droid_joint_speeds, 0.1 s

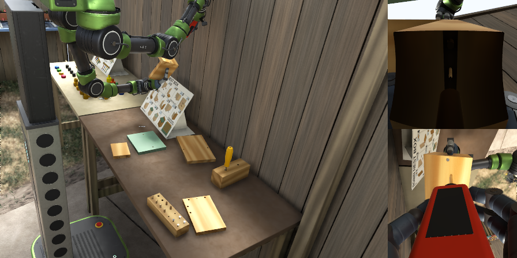R joints -24 72 63 18 -103 -152, 661 142 1427, -33 37 -87, -93 -29 23, 35, tips 0 -27 144, 12 25 145, -12 25 146. L joints 17 10 73 111 -89 -80, 593 202 1216, 37 -39 84, 9 -89 -45, 11, tips 0 12 144, 12 -17 147, -12 -15 146. Torso joints 759. Base. Camera -260 -1284 1781, 52 70 -48, 83 -54 11

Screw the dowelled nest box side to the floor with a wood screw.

[0.29, -0.09, 0.65, 0.28, -0.16, 0.00, 0.84, 0.000, 0.000, 0.000, 0.000, 0.000, 0.000, 0.000, 0.000, 0.000, -0.33, -0.09, 0.33, -0.52, 0.15, 0.78, 1.00, 0.000, 0.000, 0.000, 0.000, 0.000, 0.000, 0.000, 0.000, 0.000, 0.000, 0.000, 0.000, 0.00]
